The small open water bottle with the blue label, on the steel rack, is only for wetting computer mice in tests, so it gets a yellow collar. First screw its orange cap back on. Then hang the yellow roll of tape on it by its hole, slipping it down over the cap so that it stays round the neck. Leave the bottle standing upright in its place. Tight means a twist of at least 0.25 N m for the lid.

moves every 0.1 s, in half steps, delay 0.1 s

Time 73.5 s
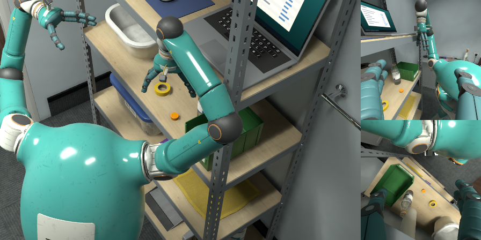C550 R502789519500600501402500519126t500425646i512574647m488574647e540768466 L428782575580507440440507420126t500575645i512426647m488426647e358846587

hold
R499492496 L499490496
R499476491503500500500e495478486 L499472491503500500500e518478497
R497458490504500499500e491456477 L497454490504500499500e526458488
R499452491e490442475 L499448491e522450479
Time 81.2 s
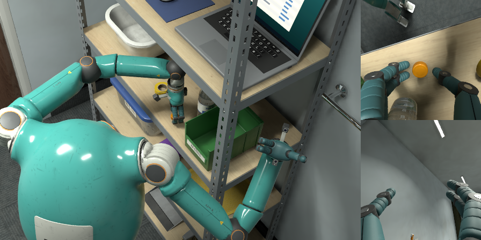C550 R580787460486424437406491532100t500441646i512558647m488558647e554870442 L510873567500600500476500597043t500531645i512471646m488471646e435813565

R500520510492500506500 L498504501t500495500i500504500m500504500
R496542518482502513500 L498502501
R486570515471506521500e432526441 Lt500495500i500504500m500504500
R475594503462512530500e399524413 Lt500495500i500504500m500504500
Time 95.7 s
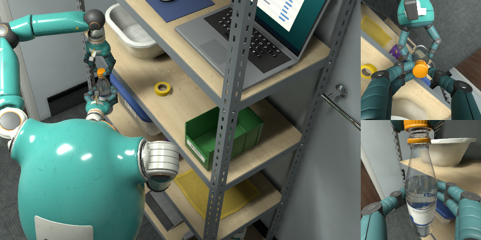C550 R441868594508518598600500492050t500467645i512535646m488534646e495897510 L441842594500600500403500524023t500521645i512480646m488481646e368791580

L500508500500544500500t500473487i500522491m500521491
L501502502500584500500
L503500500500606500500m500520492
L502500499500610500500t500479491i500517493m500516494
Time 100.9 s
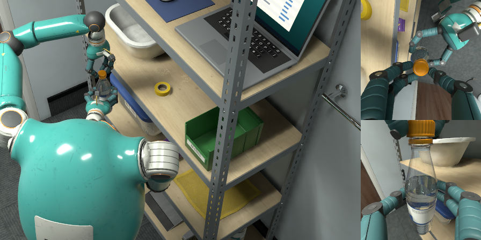C550 R441868594508517598600501492050t500467645i512535646m488534646e495897510 L441844594500600500427500432023t500523645i512477646m488487644e369802583

Lt500512500i500489500m500481501
Lt500523500i500482500m500470501
Lt500527500i500476500m500467501
Lt500517500i500483500m500479501
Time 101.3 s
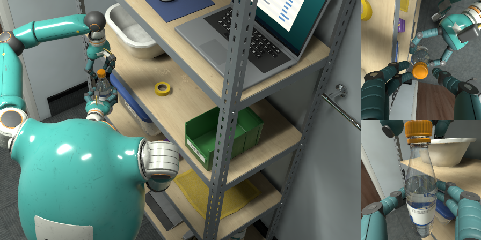C550 R441868594507518598600500492050t500467645i512534646m488534646e495897510 L441844594500600500427500432059t500540645i512463647m488464646e369802583

Lt500507500m500491500
hold
hold
hold
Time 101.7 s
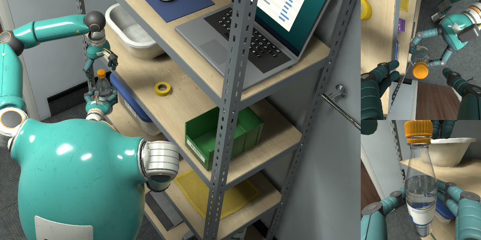C550 R441868594508518598600500492050t500467645i512534647m488534646e495897510 L441844594500600500427500432084t500551645i512450647m488450646e369802583

hold
hold
L499498498
L499492498
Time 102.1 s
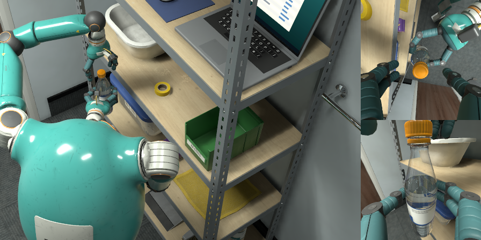C550 R441868594508518598600500492050t500467645i512534647m488534646e495897510 L441844594500600500427500432084t500551645i512450647m488450646e369802583

L500482500
L500470500e502472493
L504462499502498499500e502458489
L518472501505484494500e501468492
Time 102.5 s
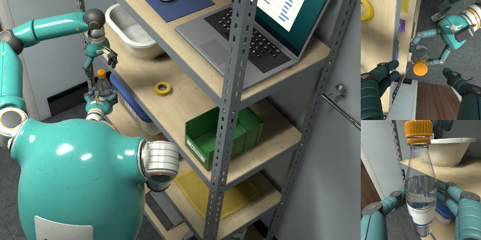C550 R441868594508517598600500492050t500467645i512534647m488534646e495897510 L441839594500600500427500432084t500551645i512450647m488450646e369797582

L537490503508468484500
L556500506510450476500
L574502506510436466500
L586522506506426461500
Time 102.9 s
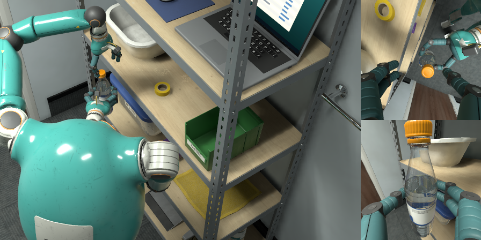C550 R441868594508518598600500492050t500467645i512534647m488534646e495897510 L451837595513599508450513414084t500551645i512450647m488450646e371796582

L590542508502424462500
L590558508494428465500
L589564507489432468500
L586562509485440479500
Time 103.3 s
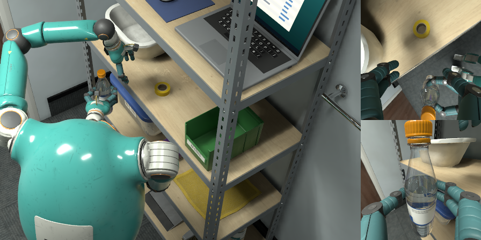C550 R441868594508518598600500492050t500467645i512534647m488534646e495897510 L468844597529594518499519402084t500551645i512450647m488450646e376800583

L583554509483448487500
L579546507482456496500
L572540507482462503500
L556528506486472505500
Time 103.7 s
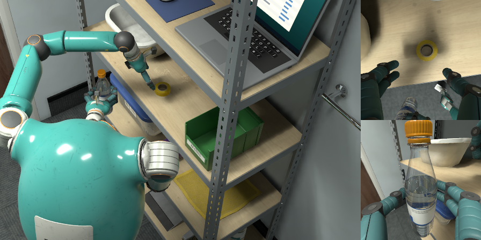C550 R441868594508518598600500492050t500467645i512534647m488534646e495897510 L488857599530594519542504409084t500551645i512450647m488450646e398808583

L540520503490482503500
L518508501496490501500
L506502501
L500500500
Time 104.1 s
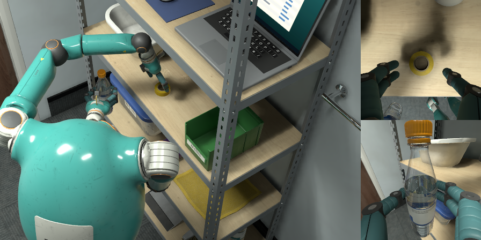C550 R441868594508518598600500492050t500467645i512534647m488534646e495897510 L495861600526595516553500415084t500551645i512450647m488450646e405810581

hold
L500502500t500496500i500503500m500504500
L507514502t500495500m500503500
L514528505t500497500i500503500m500503500
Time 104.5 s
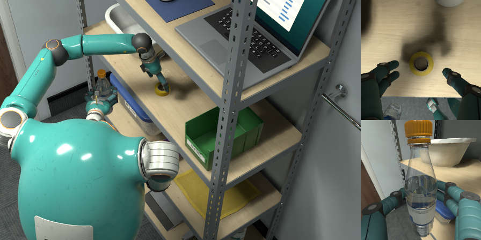C550 R441868594508518598600500492050t500467645i512534647m488534646e495897510 L495861600526595516553500415081t500549645i512451647m488452646e406810581

L513532508t500497500i500502500m500503500
L509532506t500500501i500501500m500501500
L504530502t500499500i500503500m500503500
L502526499t500501500i500501500m500499500
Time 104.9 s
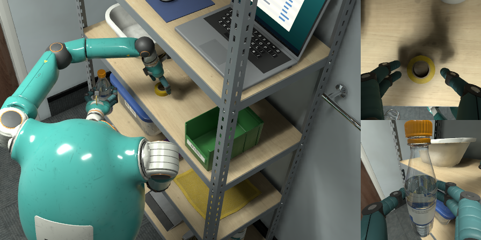C550 R441868594508518598600500492050t500467645i512534647m488534646e495897510 L498867601526595516553500415076t500547646i512453647m488454646e408813581

L500516497m500499500
Li500499500
L500500500
Lt500496500i500504500m500505500
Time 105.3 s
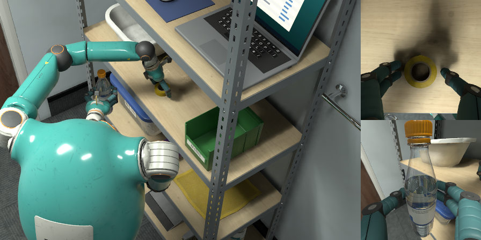C550 R441868594508518598600500492050t500467645i512534647m488534646e495897510 L498871601526595516553500415076t500547646i512454647m488454646e408815581

Lt500495500i500505500
Li500505500m500505500
Lt500495500i500505500m500505500
Lt500496500i500505500m500505500
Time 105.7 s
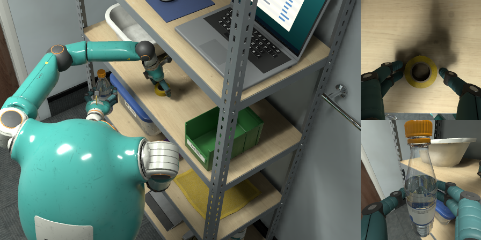C550 R441868594508518598600500492050t500467645i512534647m488534646e495897510 L498871601526595516553500415067t500543646i512459647m488459646e408815581

Lt500495500i500505500m500505500
Lt500495500i500505500m500505500
Lt500495500i500505500m500505500
Lt500500499i500505500m500500501
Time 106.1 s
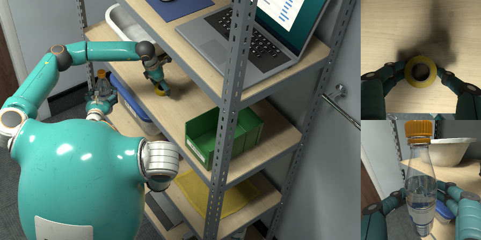C550 R441868594508518598600500492050t500467645i512534647m488534646e495897510 L498871601526595516553500415057t500538646i512464647m488464646e408815581

Lt500496500i500502500m500502500
Lt500491499i500505499m500506499
Lt500487498i500507499m500509499
Li500508499m500508499
Lt500488498i500510499m500510499
Li500510498
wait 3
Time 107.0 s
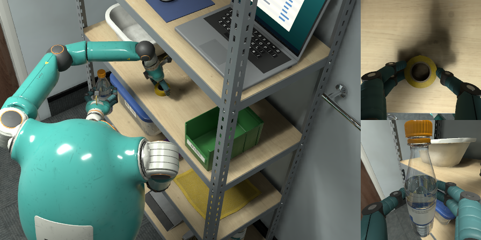C550 R441868594508518598600500492050t500467645i512534647m488534646e495897510 L498871601526595516553500415054t500536645i512465647m488465647e408815581

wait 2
L496480498
L490462497
L479452495500496500500
L464452494500492500500
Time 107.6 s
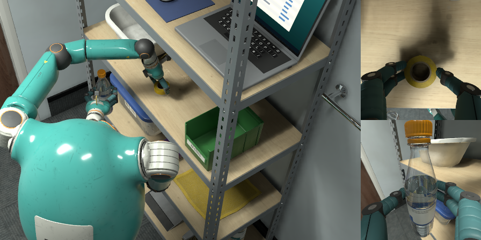C550 R441868594508518598600500492050t500467645i512534647m488534646e495897510 L497867601526595516553500415054t500536645i512465647m488465647e407813581

L448448493500488500500
L432446492500484500500
L426442490500482500500
L424436491500482500500
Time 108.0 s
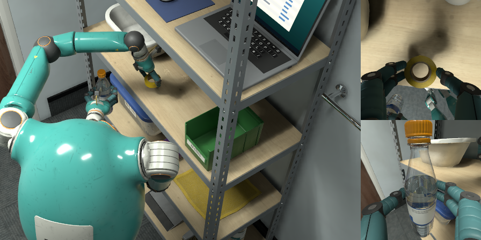C550 R441868594508518598600500492050t500467645i512534647m488534646e495897510 L484855599525595519561500421054t500536645i512465647m488465647e393804583

L429430490498480501500
L434428491498480501500e447450492
L431434491498480501500
L429450490498482501500
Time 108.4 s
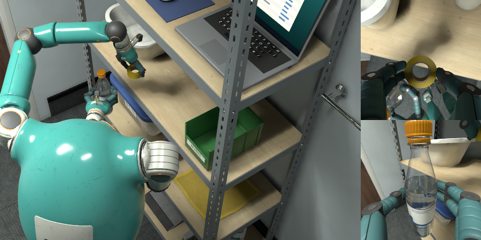C550 R441868594508517598600500492050t500467645i512534647m488534646e495897510 L469840597522595523572500431054t500536645i512465647m488465647e380795582

L429470490498484501500
L429482490500486500500
L427496489501488502500
L429502490501490502500
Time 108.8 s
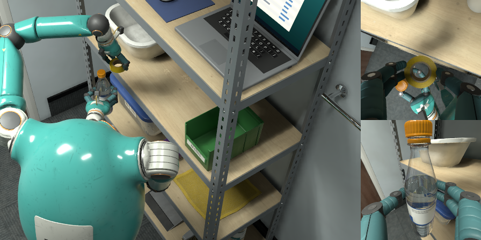C550 R441868594508518598600500492050t500467645i512534647m488534646e495897510 L453834595519595525580500440054t500536645i512465647m488465647e366792580

L442504492498492501500
L458504493
L478504497498498501500
hold
